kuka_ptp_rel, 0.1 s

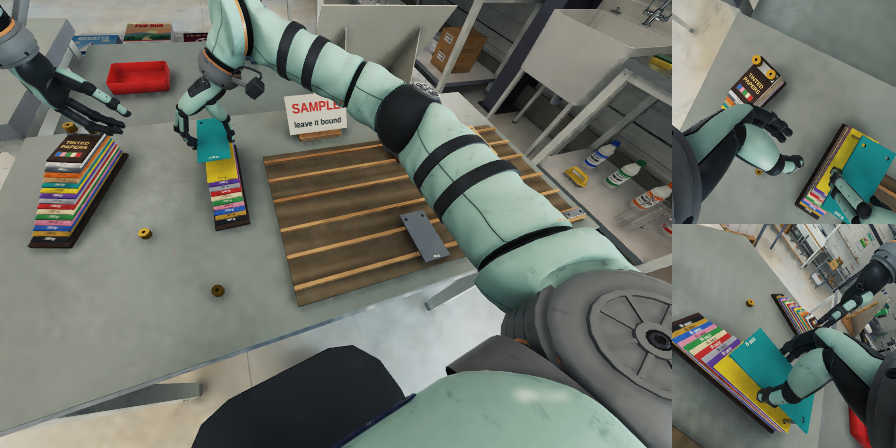R joints 94 32 -56 57 -102 87 110, 625 -8 99, 1 -1 -100, 8 100 -1, 54, tips 15 4 104, 19 71 106, 3 70 106. L joints 124 41 -121 52 -61 86 -115, 659 119 148, -18 -70 -69, -33 -62 71, 30, tips 13 -18 104, 20 -60 106, 5 -61 105. Torso joints 176. Base. Head -26 46. Camera 176 -34 428, 46 -30 -84, -42 -90 9

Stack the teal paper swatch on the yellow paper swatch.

R: PTP_REL {A1 0.23, A2 -0.23, A3 -0.05, A4 -0.74, A5 0.11, A6 0.17, A7 -0.49}
R: GRIP(38.8)
L: GRIP(30.1)
